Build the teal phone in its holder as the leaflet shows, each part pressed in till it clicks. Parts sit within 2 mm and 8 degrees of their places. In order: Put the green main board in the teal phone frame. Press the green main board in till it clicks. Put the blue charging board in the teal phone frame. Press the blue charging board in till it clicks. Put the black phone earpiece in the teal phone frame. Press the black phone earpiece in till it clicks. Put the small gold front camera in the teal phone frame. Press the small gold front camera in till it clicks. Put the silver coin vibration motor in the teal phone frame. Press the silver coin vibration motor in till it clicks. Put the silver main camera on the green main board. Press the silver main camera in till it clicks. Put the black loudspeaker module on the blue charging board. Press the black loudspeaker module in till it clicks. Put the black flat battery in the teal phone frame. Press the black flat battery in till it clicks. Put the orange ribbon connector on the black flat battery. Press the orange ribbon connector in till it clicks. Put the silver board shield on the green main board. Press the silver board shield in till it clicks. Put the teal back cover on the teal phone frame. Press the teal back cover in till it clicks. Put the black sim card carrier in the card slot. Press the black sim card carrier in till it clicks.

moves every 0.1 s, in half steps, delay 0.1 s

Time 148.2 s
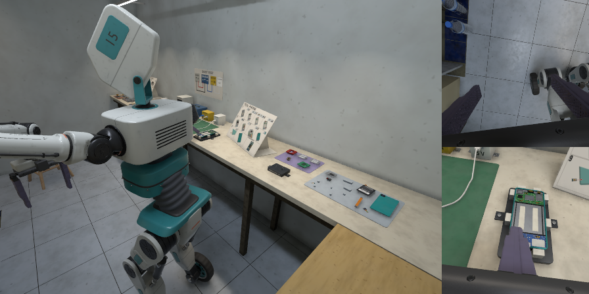C525 R454653639557564551566500425000e391611534 L333638416500600500551500586128e353550346

R500506500
R499510498
R499510498
R499514498
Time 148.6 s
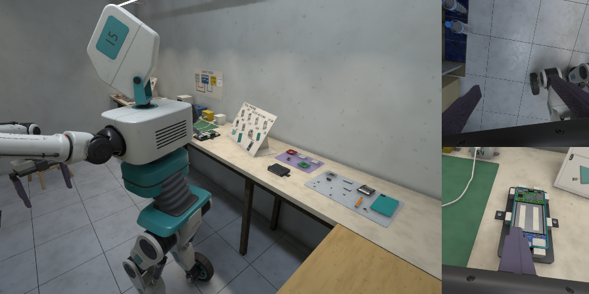C525 R454654639557564551566500425000e391611534 L333638415500600500551500586128e353550346

R499518498
R497520499
hold
hold
